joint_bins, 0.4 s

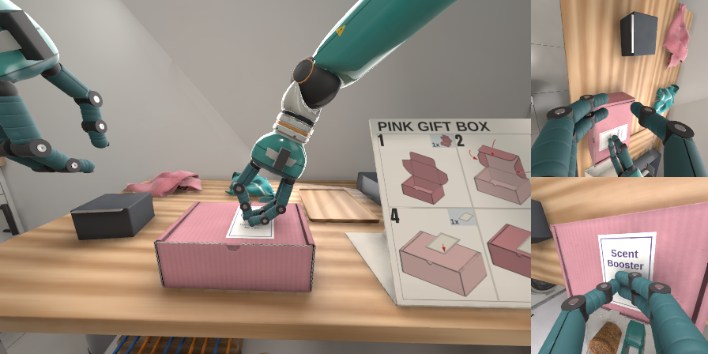R joints 121 36 -121 86 -36 34 -48, 505 24 100, 2 41 -91, -2 -91 -41, 0, tips 0 -6 145, 12 2 146, -12 5 145. L joints 95 85 -70 138 -108 78 78, 439 230 223, 54 1 -84, 84 -1 54, 30, tips 0 24 146, 12 -23 146, -12 -23 147. Torso joints 471. Base. Head 0 15. Camera 201 0 250, 97 0 -26, 0 -100 0

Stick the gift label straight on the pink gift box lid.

126 140 126 136 125 128 123 0 128 128 128 128 128 128 128 128 128 128 128 128 128 128 128 128 61 128 128 128 128 128 128 128 128 128 128 128 128 128 128 128
